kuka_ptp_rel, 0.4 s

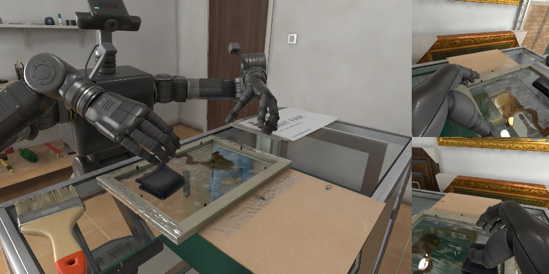R joints 81 52 -42 117 -113 72 -109, 527 -144 98, 22 59 -77, 97 -7 23, 44, tips 15 18 124, 21 77 125, 4 77 125, -12 78 122, -27 80 109. L joints 93 53 -62 107 88 -54 58, 533 103 88, -1 -69 -72, -98 16 -14, 96, tips 15 12 123, 21 -106 124, 4 -106 125, -13 -107 122, -28 -104 102. Torso joints 211. Camera 904 -424 296, -64 67 -36, 72 70 1

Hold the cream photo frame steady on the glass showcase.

R: PTP_REL {A1 -0.35, A2 -0.06, A3 -0.12, A4 -0.10, A5 -0.07, A6 -0.50, A7 -0.58}
R: GRIP(45.8)
L: PTP_REL {A1 -0.46, A2 -0.23, A3 -0.06, A4 -0.33, A5 0.29, A6 0.32, A7 -1.09}
